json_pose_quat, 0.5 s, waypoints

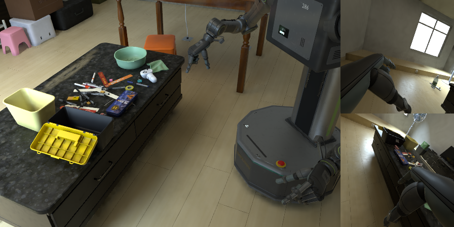R 384 -408 121, 2 4 -100, 100 -4 2, 76, tips 18 -10 148, 18 116 150, 7 52 88, -12 47 79, -26 46 71. L 468 484 129, 83 -28 -49, -48 -80 -36, 83, tips 18 13 147, 18 -124 147, 7 -52 88, -12 -48 79, -26 -46 71. Camera 1029 1007 978, -25 -76 -60, -94 34 -3
{"right": {"position": [0.384, -0.408, 0.121], "rotation": [0.009, -0.721, -0.692, -0.022], "gripper": 0.076, "thumb": [0.018, -0.010, 0.148], "index": [0.018, 0.116, 0.150], "middle": [0.007, 0.052, 0.088], "ring": [-0.012, 0.047, 0.079], "little": [-0.026, 0.046, 0.071]}, "left": {"position": [0.468, 0.484, 0.129], "rotation": [0.024, -0.803, 0.312, -0.506], "gripper": 0.083, "thumb": [0.018, 0.013, 0.147], "index": [0.018, -0.124, 0.147], "middle": [0.007, -0.052, 0.088], "ring": [-0.012, -0.048, 0.079], "little": [-0.026, -0.046, 0.071]}}

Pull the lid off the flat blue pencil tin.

{"right": {"position": [0.591, -0.443, 0.126], "rotation": [0.098, -0.809, -0.528, -0.239], "gripper": 0.078, "index": [0.018, 0.121, 0.148], "ring": [-0.012, 0.047, 0.080], "little": [-0.025, 0.046, 0.071]}, "left": {"index": [0.019, -0.124, 0.147], "little": [-0.025, -0.046, 0.071]}}
